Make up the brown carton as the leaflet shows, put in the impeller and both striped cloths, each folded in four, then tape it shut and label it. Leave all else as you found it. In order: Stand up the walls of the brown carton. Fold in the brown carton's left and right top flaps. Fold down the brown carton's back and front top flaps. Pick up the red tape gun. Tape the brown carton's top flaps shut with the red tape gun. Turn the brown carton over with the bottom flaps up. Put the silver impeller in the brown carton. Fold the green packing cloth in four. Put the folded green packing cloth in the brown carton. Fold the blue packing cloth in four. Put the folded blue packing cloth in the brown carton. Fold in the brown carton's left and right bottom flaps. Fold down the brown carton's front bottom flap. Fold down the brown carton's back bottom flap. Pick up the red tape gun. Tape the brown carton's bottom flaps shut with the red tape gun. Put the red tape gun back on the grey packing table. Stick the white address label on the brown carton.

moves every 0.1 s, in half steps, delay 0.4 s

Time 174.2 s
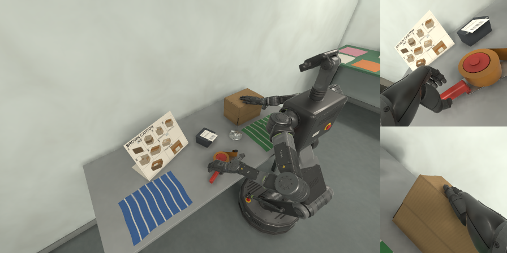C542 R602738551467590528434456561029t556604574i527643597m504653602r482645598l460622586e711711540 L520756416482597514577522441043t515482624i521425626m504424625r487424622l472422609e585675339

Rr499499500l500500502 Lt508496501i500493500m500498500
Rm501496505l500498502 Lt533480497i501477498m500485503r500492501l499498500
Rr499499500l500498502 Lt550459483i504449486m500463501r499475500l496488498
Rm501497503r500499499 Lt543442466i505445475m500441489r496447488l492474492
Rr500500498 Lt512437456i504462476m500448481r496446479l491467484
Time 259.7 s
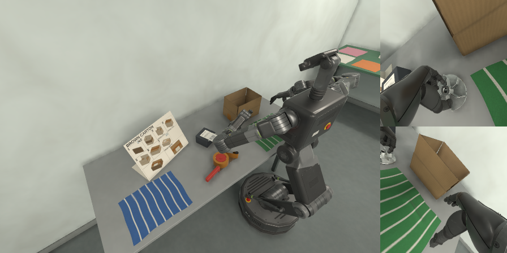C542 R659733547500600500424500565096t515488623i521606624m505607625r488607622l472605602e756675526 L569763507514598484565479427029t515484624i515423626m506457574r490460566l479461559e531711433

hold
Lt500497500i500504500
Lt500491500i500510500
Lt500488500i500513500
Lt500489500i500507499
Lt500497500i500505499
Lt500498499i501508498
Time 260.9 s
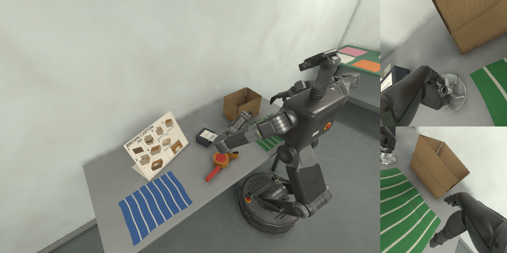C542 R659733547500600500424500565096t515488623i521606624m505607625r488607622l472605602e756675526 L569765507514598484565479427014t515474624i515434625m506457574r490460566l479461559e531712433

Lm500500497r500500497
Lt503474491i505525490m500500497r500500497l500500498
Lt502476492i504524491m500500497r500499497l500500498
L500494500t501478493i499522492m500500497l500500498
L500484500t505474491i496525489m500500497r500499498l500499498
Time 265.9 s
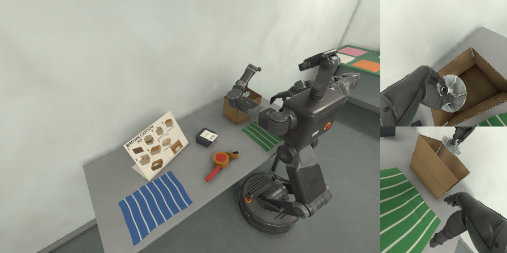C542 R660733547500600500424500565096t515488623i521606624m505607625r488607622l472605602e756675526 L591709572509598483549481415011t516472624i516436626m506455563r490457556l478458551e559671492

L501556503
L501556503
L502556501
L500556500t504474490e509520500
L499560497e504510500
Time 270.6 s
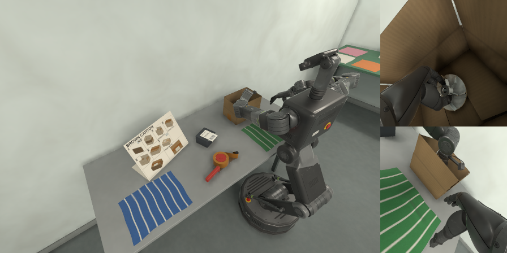C542 R660733547500600500424500565096t515488623i521606624m505607625r488607622l472605602e756675526 L593762576509598483549481415016t517475624i516432626m506455563r490457556l478458551e569694491

L499482497m500499503r500500502l501500502
L498474499
L499472497m500500501r500500502
L499472497r500500502l500500501
L499472497
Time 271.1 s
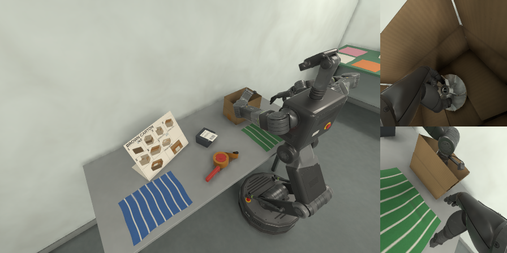C542 R660733547500600500424500565096t515488623i521606624m505607625r488607622l472605602e756675526 L593762576509598483549481415025t515481624i515425625m506457572r490459562l478461557e569694491

L501462498
L501442498r500501501
L499426497e484462506
L499422497e484458506
L499420497e488456508
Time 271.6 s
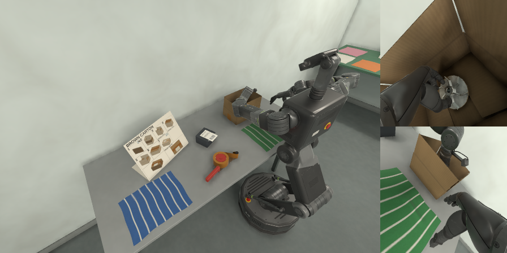C542 R660733547500600500424500565096t515488623i521606624m505607625r488607622l472605602e756675526 L592756576509598484549481415025t515481624i515425625m506457574r490459565l479461559e567691491

L501420498
L498420495
L498424490502500501500
L495426487504500502500
L496426485504500502500
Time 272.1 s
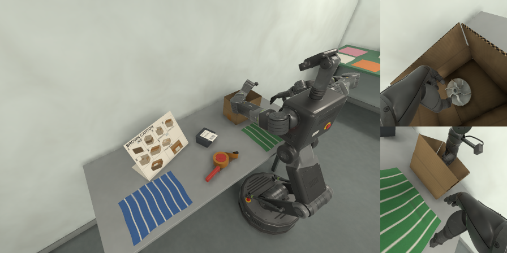C542 R660733547500600500424500565096t515488623i521606624m505607625r488607622l472605602e756675526 L592740576509598484549481415025t515481624i515425625m506457574r490460566l479461559e563683492

L497426483504500502500
L498426486505500502500
L499440488e490466498
L499466493
hold
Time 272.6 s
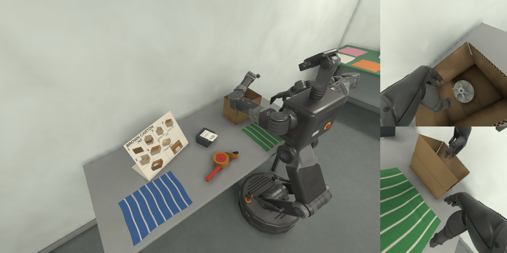C542 R660733547500600500424500565096t515488623i521606624m505607625r488607622l472605602e756675526 L592722574508599486550483415025t515481624i515425625m506457574r490460566l479461559e559675491

hold
hold
hold
hold
Lt500501500i500499500m500500501
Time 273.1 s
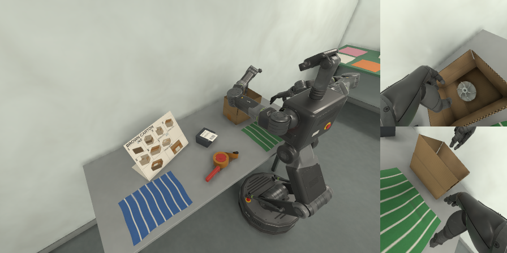C542 R660733547500600500424500565096t515488623i521606624m505607625r488607622l472605602e756675526 L592711572507599488550486414025t515481624i515425625m506457574r490460566l479461559e556669491

Lt500507502i501491502m500499512r500501505l500501501
Lt500518502i501482502m499490532r499498526l502503513
Lt500524500i505477500m498462547r497472550l499491538
Lt500523497i503480497m498441536r496446547l495458546
Li504487497m499449516r498438525l491439529
Lm500474502r501466506l495450505
Lm500491499r501485499l499476494
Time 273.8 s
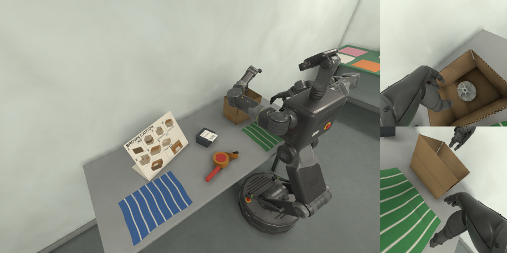C542 R660733547500600500424500565096t515488623i521606624m505607625r488607622l472605602e756675526 L592711572507599488550486414039t515489626i516415627m506456589r490462576l479463563e556669491

Lr500493499l500490495
B499499500
Ll499494497 B493494500
B483485500
B472475499
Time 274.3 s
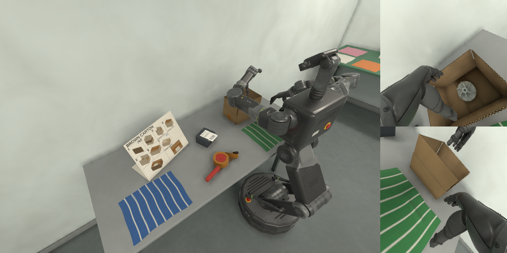C542 R660733547500600500424500565096t515488623i521606624m505607625r488607622l472605602e756675526 L592711572507599488550486414096t515512623i521394624m504395626r488399623l473403606e556669491

L512492492 B463468499
B456463499
B454461499
B455461499
B460465500
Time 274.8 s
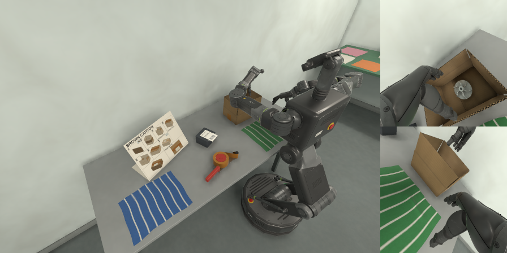C542 R666733545501600500424501565096t515488623i521606624m505607625r488607622l472605602e765674523 L598712570508599488550485414096t515512623i521394624m504394625r487394622l472396602e564669488

B469473500
B479482500
B490492500
hold
hold
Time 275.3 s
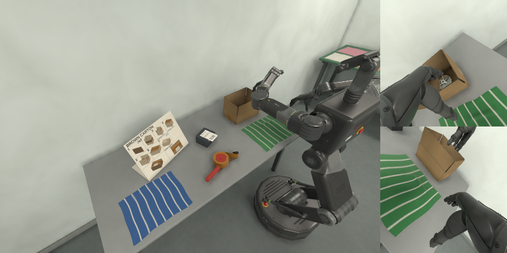C542 R697733534500600500424500565096t515488623i521606624m505607625r488607622l472605602e793675513 L629711560507599488549486414096t515512623i521394624m504394625r487394622l472396602e593669478

hold
hold
hold
hold
hold
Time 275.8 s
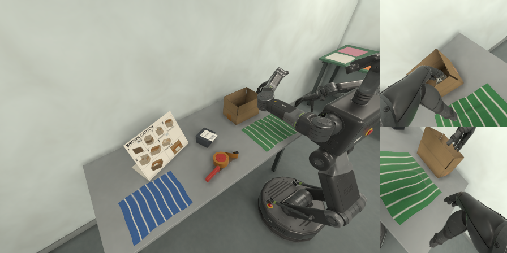C542 R702733532500600500424500565096t515488623i521606624m505607625r488607622l472605602e799675511 L634711557507599488550486414096t515512623i521394624m504394625r487394622l472396602e599669475

hold
hold
hold
E500502
E505515
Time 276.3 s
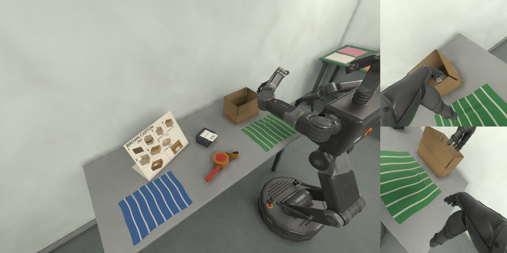C542 R703733532500600500424500565096t515488623i521606624m505607625r488607622l472605602e800675510 L635711557507599488549486414096t515512623i521394624m504394625r487394622l472396602e599669476

E514538
E521558
E522561
E516544
hold
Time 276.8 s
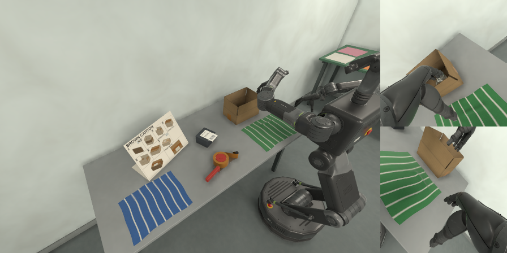C542 R703733532500600500424500565096t515488623i521606624m505607625r488607622l472605602e800675511 L635711557507599488549486414096t515512623i521394624m504394625r487394622l472396602e599669476

hold
hold
hold
hold
hold
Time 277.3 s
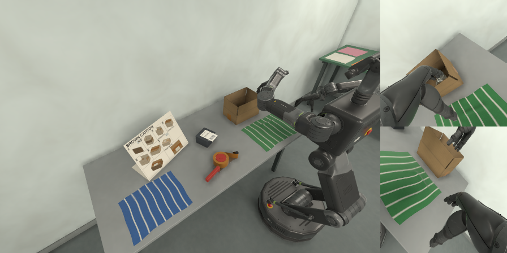C542 R703733532500600500424500565096t515488623i521606624m505607625r488607622l472605602e800675511 L635711557507599488549486414096t515512623i521394624m504394625r487394622l472396602e599669476

R494506490500504500500t500503501i500497501m499496500r500497500l500497502 L491506467502500501500t500495501i500503501m500504500r500503500l500502501
R489514482500508500500t500507501i500492501m499492500r500492500l500494503 L482512435503500502500t500492501i500508501m500508500r500507500l500506503
R486518476500510500500t500507501i500492501m500499500r500495500l500496502 L475518414503500502500t500491501i500511501m500511500r500511500l500508504
R486518476500510500500t500510502i500495501m500497500r500493500l500495503 L476516413503500502500t500491500m500507500r500511500
R486518476500510500500t500502500i500498500m500498500r500499500l500503499 L478518414503500502500t500494500i500505500m500506500r500510500l501505502
R489518480500508500500t500506500i500493500m500491500r500494500l500499500 L478518416t500493500i500507500m500507500r500505500l501508503
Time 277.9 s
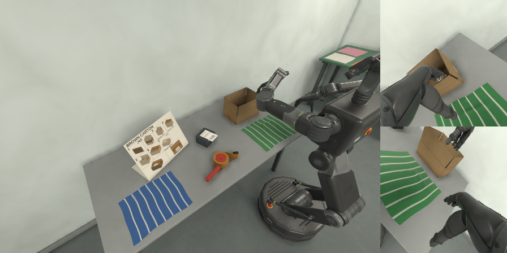C542 R703734531500600500425500566096t515489624i521604625m504605625r488605622l472603603e799675511 L634712554507599488549487414096t515509624i521396625m504396625r487396622l472397603e598669475

R490514485500506500500t500508499i500490500m500488500r500490500l501495502 L478520416502500501500t500493500i500511500m500512500r500504500l500510502e451512449
R493508492t500510500i500489500m500488500r500489500 L480518422502500501500t500494500i500505500m500505500r500505500
R496502495i500501500r500494500l500495503 L485512445t500495500i500505500m500505500
R499500497501502498500t500510500i500495500m500498500r500495500l500492503 L493504475t500496500i500502500m500501500r500505500
Rt500500499i500498500m500498500r500498500l500491502 Lt501486500i500508500m500504500r500503500
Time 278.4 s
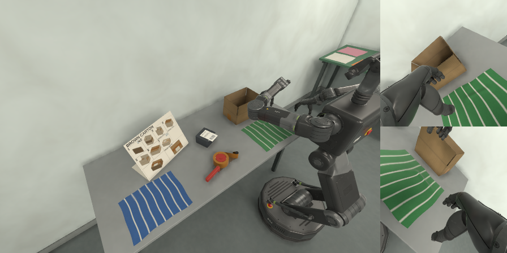C542 R699739526500600499430500572079t515500625i521593626m504596625r488596622l472599605e796682513 L629717534505600492550491414072t515497624i521410625m504409625r487410622l473409608e583675463

Rt500501500m500496500r500497500 Lt500496500i500502500m500501500
Rt500503500i500499500m500498500 Lt500502500i500499500m500501500
Rt501518498i500492499m500496499
Rt500501500i501500500m500499500
R498496496t499494500i500501500m500499500 Lt500501500
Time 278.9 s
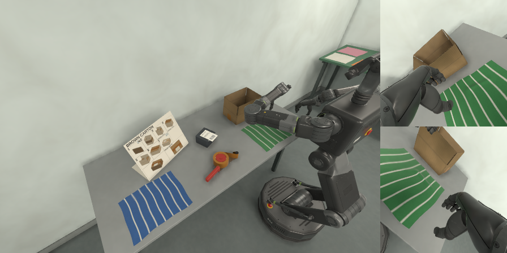C542 R699740526500600500432501573060t515511624i521585626m504586625r488585622l473586609e795684514 L626719525505600493550492414051t515484624i521420625m504417625r487417622l472415609e576676455

hold
R497498498t500496500
hold
hold
hold
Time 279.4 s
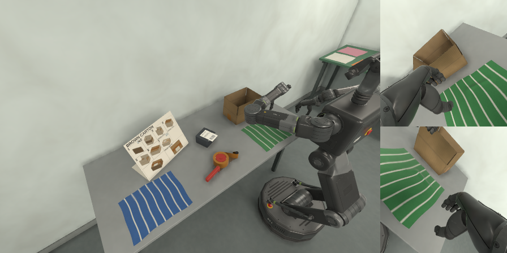C542 R699740526500600500432501573055t515513624i521583626m504583625r488584622l473585609e794684514 L626719526505600493550491414057t515489624i521417625m504417625r488417622l472415609e576676456

R492508493500502500500t500505500i500495500m500495500r500495500l500495500 L494516467502500501500t500495500i500505500m500505500r500505500l500506500
R488518489502506501500 L490536437503500502500
R483526486502510501500t500505500i500495500m500495500r500495500l500495500 L486550416t500495500i500505500m500505500r500505500
R482524487500510500500t500504500m500499500l500498500 L486548416503500502500t500496500m500501500
R483526490500510500500t501514498i500493499m500497499 L486548419t501486498i500507499m500503499
